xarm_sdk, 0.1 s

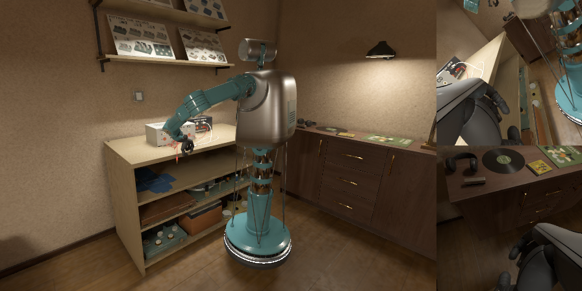R 151 -678 1027, 59 -17 -79, -78 -37 -50, 13, tips 17 27 107, 18 67 108, 6 44 75. L 327 336 857, -5 -8 -100, -13 99 -7, 13, tips 17 -27 106, 18 -67 108, 6 -43 74. Base. Camera -448 1258 1276, 51 -81 -29, -85 -53 1
right.set_servo_cartesian([151.4, -677.8, 1026.9, -147.8, -20.6, -77.3])
right.set_gripper_position(118)
right.move_thumb(17.1, 27.0, 106.6)
right.move_index(17.5, 66.7, 108.0)
right.move_middle(6.2, 43.9, 74.8)
left.set_servo_cartesian([327.3, 336.2, 857.4, -176.1, -3.7, -172.9])
left.set_gripper_position(114)
left.move_thumb(16.8, -27.3, 106.3)
left.move_index(17.6, -66.9, 107.8)
left.move_middle(6.4, -43.4, 74.3)
base.move(0.0, 0.0, 0.0)

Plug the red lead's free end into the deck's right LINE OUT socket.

right.set_servo_cartesian([151.4, -677.8, 1026.8, -147.8, -20.6, -77.3])
right.set_gripper_position(116)
right.move_thumb(16.9, 27.6, 106.6)
right.move_index(17.7, 66.1, 107.9)
right.move_middle(6.1, 44.0, 75.2)
left.set_servo_cartesian([355.7, 320.5, 844.0, -182.6, 5.9, -186.8])
left.set_gripper_position(113)
left.move_thumb(16.8, -27.2, 106.3)
left.move_index(16.7, -66.6, 107.7)
left.move_middle(6.5, -43.4, 74.4)
